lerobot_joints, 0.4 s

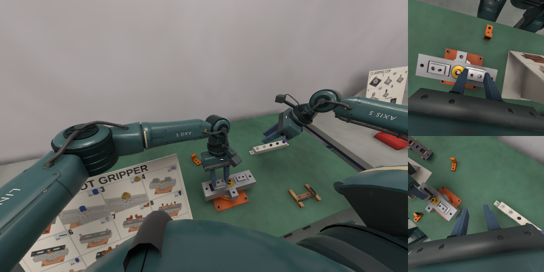R joints 71 93 -77 114 -76 58 -34, 410 -376 1055, 33 37 -87, 75 -66 1, 34. L joints 83 -14 -100 68 -74 83 -101, 329 -153 973, -34 1 -94, 2 100 0, 36. Torso joints 491. Base. Head -17 43. Camera 109 -24 1424, 70 -22 -68, -29 -96 0
{"right_j1.pos": 70.9, "right_j2.pos": 93.0, "right_j3.pos": -77.3, "right_j4.pos": 113.5, "right_j5.pos": -75.9, "right_j6.pos": 57.6, "right_j7.pos": -33.7, "right_grip.pos": 31, "left_j1.pos": 82.6, "left_j2.pos": -13.7, "left_j3.pos": -100.1, "left_j4.pos": 68.4, "left_j5.pos": -74.1, "left_j6.pos": 82.9, "left_j7.pos": -101.0, "left_grip.pos": 32, "t1.pos": 490.8, "forward.pos": 0.0, "left.pos": 0.0, "turn_left.pos": 0.0, "pan.pos": -17.1, "tilt.pos": 42.9}

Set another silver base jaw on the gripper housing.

{"right_j1.pos": 70.8, "right_j2.pos": 93.1, "right_j3.pos": -77.3, "right_j4.pos": 113.5, "right_j5.pos": -75.8, "right_j6.pos": 57.6, "right_j7.pos": -33.7, "right_grip.pos": 31, "left_j1.pos": 83.2, "left_j2.pos": -12.7, "left_j3.pos": -100.6, "left_j4.pos": 69.7, "left_j5.pos": -75.2, "left_j6.pos": 82.2, "left_j7.pos": -100.0, "left_grip.pos": 0, "t1.pos": 490.8, "forward.pos": -0.3, "left.pos": -0.1, "turn_left.pos": 0.0, "pan.pos": -17.1, "tilt.pos": 42.9}
